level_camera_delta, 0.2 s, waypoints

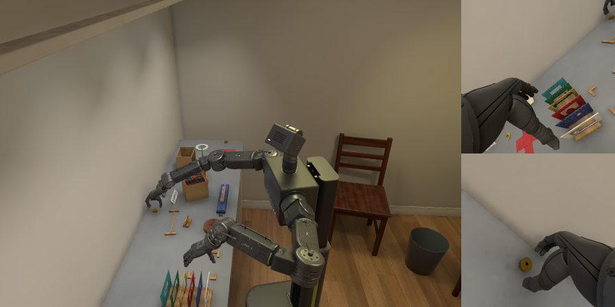R -460 1180 1435, 0 100 0, -100 0 10, 52, tips 12 7 104, 20 71 105, 5 72 105, -9 34 55, -18 33 50. L -131 951 830, 0 100 0, 100 0 -5, 81, tips 13 10 103, 18 -89 104, 3 -90 105, -11 -90 102, -24 -88 86. Base. Camera 2079, -1 50 86, 100 2 0

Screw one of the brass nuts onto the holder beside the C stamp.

R499501498500499500500t500500500i500500500m500501500r500500500l501500499 L500500500 B500500500
